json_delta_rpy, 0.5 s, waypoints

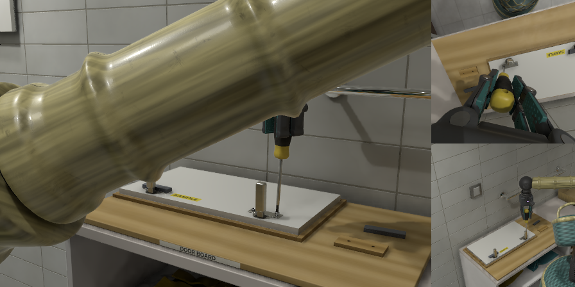R 636 -359 206, 1 0 -100, 57 82 0, 31. Camera -139 -635 344, 87 46 -21, 47 -88 0

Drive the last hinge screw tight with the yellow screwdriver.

{"arm": {"position": {"x": -6.2, "y": -0.6, "z": -2.4}, "rotation": {"roll": 0.1, "pitch": 0.1, "yaw": -61.1}, "grip": 0.19}}
